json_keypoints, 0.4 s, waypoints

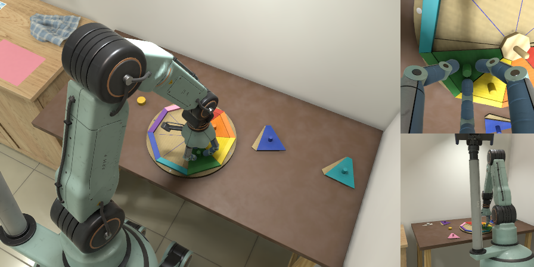R 310 -90 41, 0 1 -100, 98 -19 0, 27, tips 0 -22 146, 19 11 147, -18 11 146. Base. Camera -188 -351 1025, 48 24 -84, 45 -89 0
{"arm": {"points": [310.5, -90.5, 161.0, 287.0, -85.3, 41.1, 333.6, -94.3, 41.0], "thumb": [0.0, -21.8, 146.2], "index": [18.9, 11.1, 146.6], "middle": [-18.4, 10.9, 146.2]}, "base": [0.0, 0.0, 0.000]}

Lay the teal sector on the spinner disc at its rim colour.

{"arm": {"points": [323.4, -123.7, 197.9, 299.4, -120.1, 78.0, 347.1, -126.1, 77.9], "thumb": [0.0, -21.9, 146.2], "index": [19.5, 11.3, 146.5], "middle": [-18.7, 10.9, 146.2]}, "base": [0.1, 0.0, 0.000]}
